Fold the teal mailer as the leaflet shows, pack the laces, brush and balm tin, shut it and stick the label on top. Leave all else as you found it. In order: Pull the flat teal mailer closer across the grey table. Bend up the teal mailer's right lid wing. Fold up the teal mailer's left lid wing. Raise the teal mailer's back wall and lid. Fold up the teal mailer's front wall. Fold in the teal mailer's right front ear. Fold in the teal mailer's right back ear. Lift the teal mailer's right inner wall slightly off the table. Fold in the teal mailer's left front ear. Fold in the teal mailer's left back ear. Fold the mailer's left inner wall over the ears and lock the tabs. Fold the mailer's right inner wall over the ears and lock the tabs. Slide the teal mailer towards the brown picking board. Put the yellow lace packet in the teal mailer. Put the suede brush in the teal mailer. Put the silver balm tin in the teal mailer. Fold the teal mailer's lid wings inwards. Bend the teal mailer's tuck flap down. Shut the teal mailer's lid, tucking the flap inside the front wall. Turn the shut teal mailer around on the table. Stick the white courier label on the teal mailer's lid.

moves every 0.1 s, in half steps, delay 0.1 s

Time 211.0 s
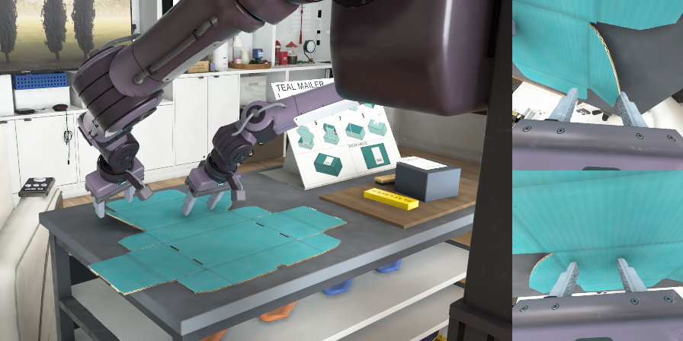C516 R471615566462581544424500435060e573533532 L429607546481578560428530438061e460528435

L529480523498500502500
L522490518490502512500
L512500510482502522500
L507504505477500527500
L507504505477500527500
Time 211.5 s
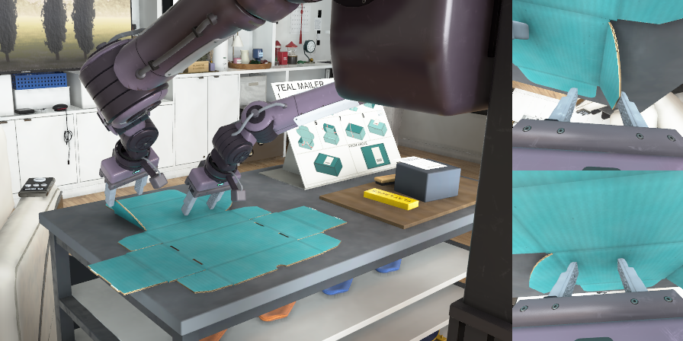C516 R471615566462581544424500435060e573533531 L433604550475580554425519436060e461527439

L505502503485500517500
hold
hold
hold
R504510497498500498540 L502498502500500500460
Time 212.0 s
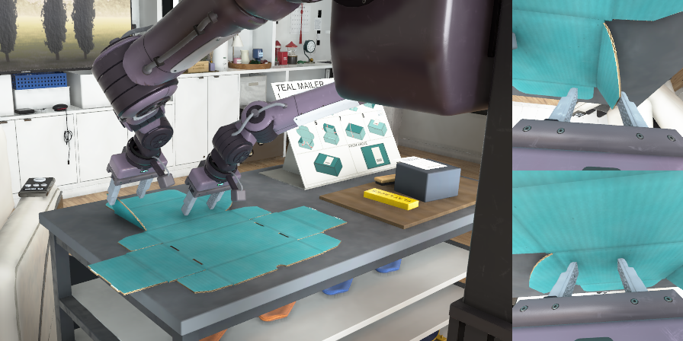C516 R471615566462581544424500435060e573533531 L434605550464582545424502435060e464525444

R504510497498500498540 L502498502500500500460
R504510497500498500540 L502498500500500500460
R504510497500498500540
R508510500498500498538 L502500500500500500460
L504500501500502500460
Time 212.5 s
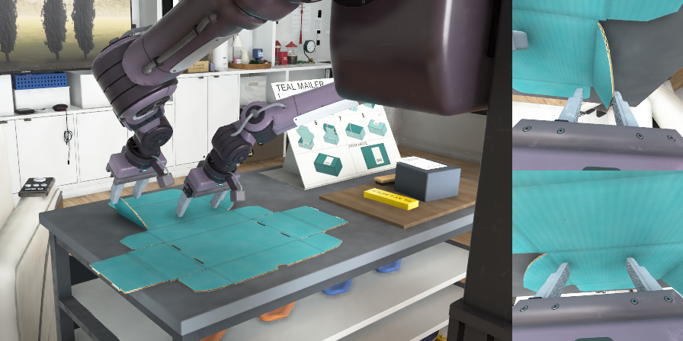C516 R471615566462581544424500435093e572533531 L433604550463582545424502435036e464525444

L504502501500502500471
hold
hold
hold
R513504501500502500500
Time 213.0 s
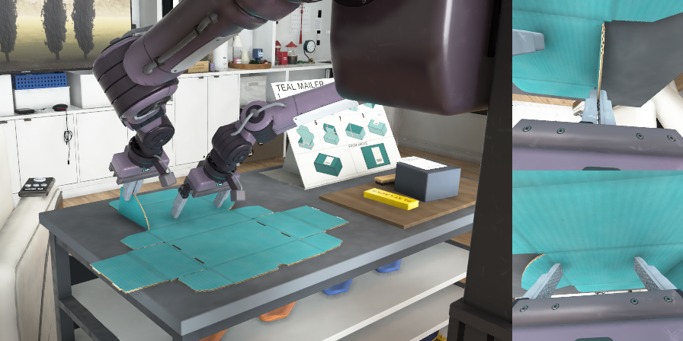C516 R471615566462582543425500434109e572533531 L435604552465581546423504436002e464525445

R521480483
R530456459503502504500e546500523
R532456436510502508500e552500522
R538482418512500510500e544506513
R537494411513500512500e532504508
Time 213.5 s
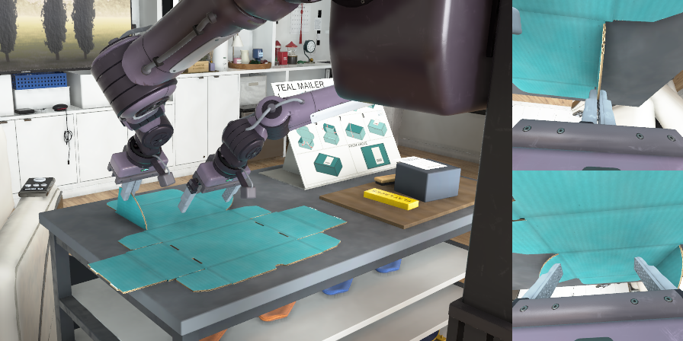C516 R477609555459578548424500435109e582533535 L434604551464581546424503436002e463525444

R535498413513500512500e516496507
R531516424512500510500
R525534444510500508500
R513540467505500505500
R504534489 L501500494
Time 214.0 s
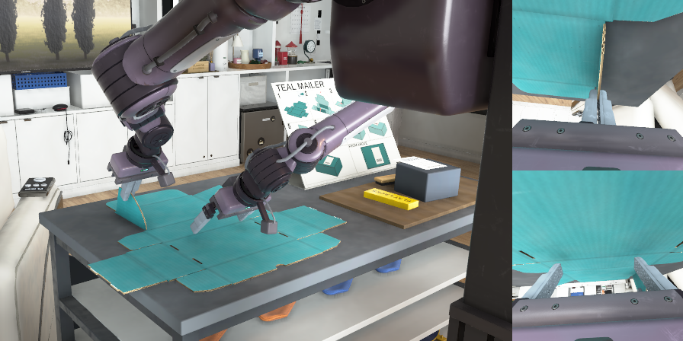C516 R485614536453569555424500435109e585533537 L434604551464581546424503435002e463525444

R502522498 L504488491496500503500
L509470486495500505500
L519446476e475486479
L531430465
L546420454
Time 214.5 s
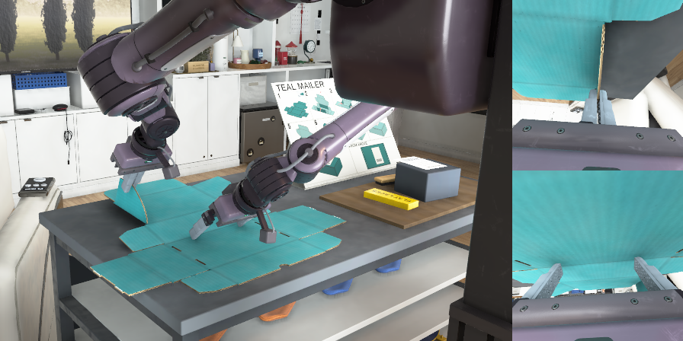C516 R484615535452567557424500435109e583533536 L436597547460580545425500434003e460524440

L554422444
L562432434
L567444429e490506461
L570460424e497508466
L572474422e504516469
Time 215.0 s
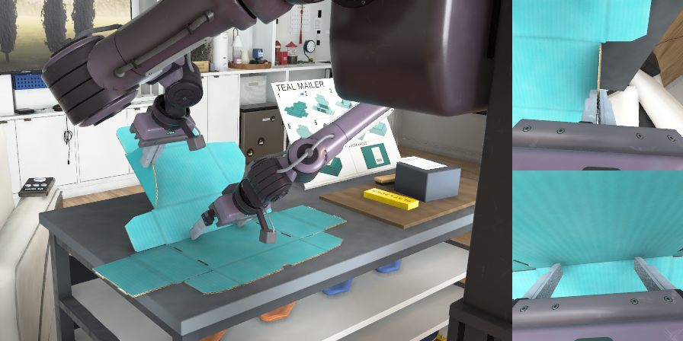C516 R484615535452567557424500435109e583533536 L449580532460580545425500434003e454525425

L573488421e508520472
L573500421e511520475
L570518424e512520477
L563530430e514520477
L552540436e514518477
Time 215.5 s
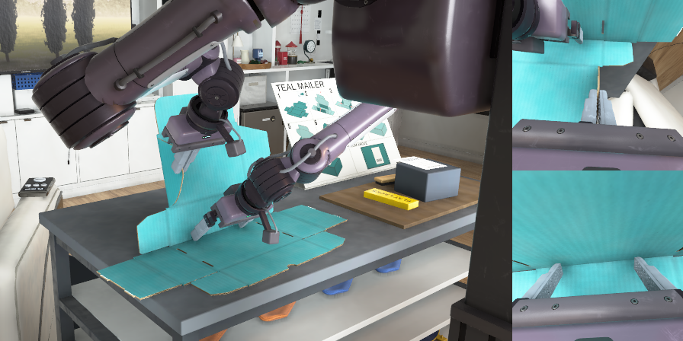C516 R485615534451567556425500434109e583533536 L470577509461579547424501435003e455529413

L542542446e510514478
L533544454e508508482
L527540464e505504485
L519536472e503500487
L510528481e502502491
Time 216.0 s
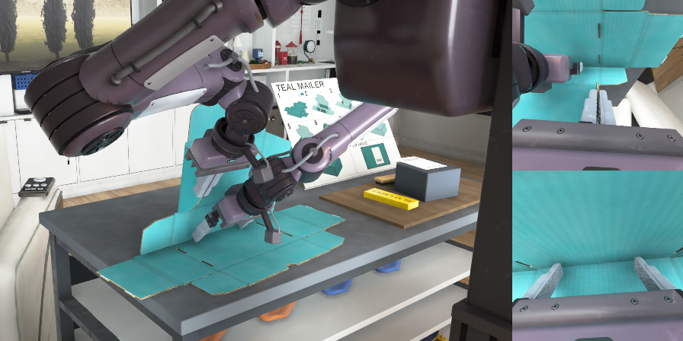C516 R486615533450568554426500433109e584533536 L480584498460580546423499436003e455530406

L492510502e511510504
L473492526e516522519
L455476548e516518536
L447464560e505504546
L451460559e496490538
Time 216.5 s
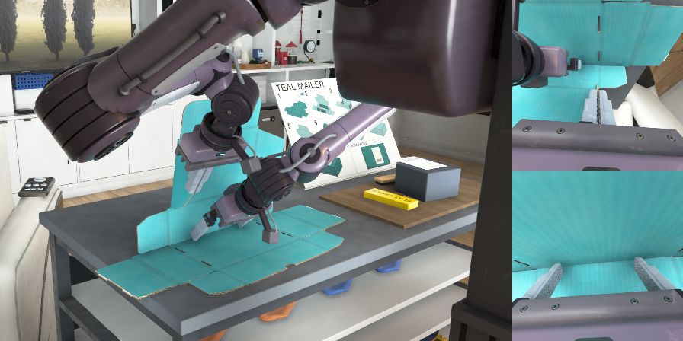C516 R485615535451567556425500434109e583533536 L474583504464583542423500436002e457532410

R508518498498502498500 L459462549e493486526
L465468540e492484518
L469472537
L479476525
R508518500
